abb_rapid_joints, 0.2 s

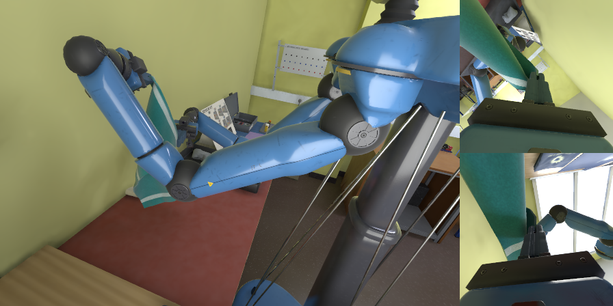R joints -3 30 82 88 -102 -69, 546 29 356, -24 97 -11, -97 -24 0, 3. L joints 10 51 94 82 -107 -92, 615 94 562, 10 -95 -31, 60 -19 78, 3. Torso joints 728. Base. Camera 182 674 704, 23 -86 -45, -94 -32 14
T_ROB_R: MoveAbsJ [-3.2,29.7,82.3,88.3,-102.2,-69.0], vmax, fine, tool0;
T_ROB_R: g_MoveTo 3.3;
T_ROB_L: MoveAbsJ [9.9,51.2,93.6,82.3,-106.8,-91.8], vmax, fine, tool0;
T_ROB_L: g_MoveTo 3.1;
Set_torso [727.7];
Set_base [0.0,0.0,0.0];

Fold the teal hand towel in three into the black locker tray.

T_ROB_R: MoveAbsJ [-3.2,29.7,82.3,88.3,-102.2,-68.9], vmax, fine, tool0;
T_ROB_R: g_MoveTo 0.3;
T_ROB_L: MoveAbsJ [9.9,51.2,93.6,82.3,-106.8,-91.9], vmax, fine, tool0;
T_ROB_L: g_MoveTo 0.0;
